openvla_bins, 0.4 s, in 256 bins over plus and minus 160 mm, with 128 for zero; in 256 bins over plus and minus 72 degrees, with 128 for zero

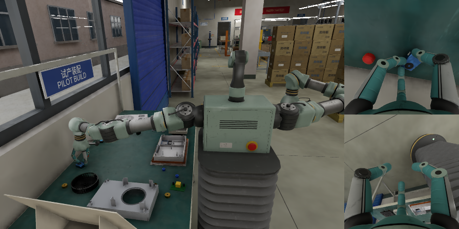R 660 30 1229, 4 93 37, -85 22 -48, 53, tips 0 -34 147, 30 17 147, -30 17 147. L -525 276 1273, -3 92 39, 60 33 -73, 30, tips 0 34 146, -3 2 141, -27 -17 146. Base. Camera 1545, -3 -93 -36

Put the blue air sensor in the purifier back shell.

128 128 128 128 128 128 94 128 128 128 128 128 128 128 128 128 155 107 128 128 139 132 27 128 128 128 128 128 128 128 128 128 128 128 128
